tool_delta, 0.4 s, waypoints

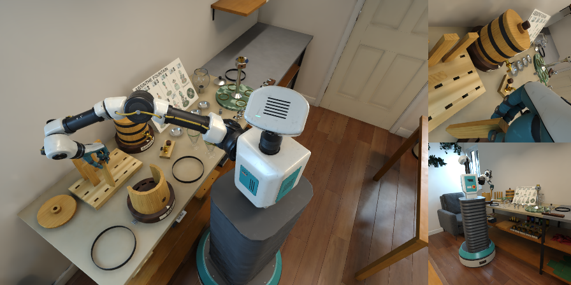R -449 824 622, 28 95 -11, 18 6 98, 9, tips 15 34 124, 21 58 126, 3 58 124, -10 40 66, -22 39 60. Base. Camera 1857, 2 74 68, 100 -3 0

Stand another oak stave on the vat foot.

R462468513517504553491t500510497i500495498m500496498l500500499 B500500500
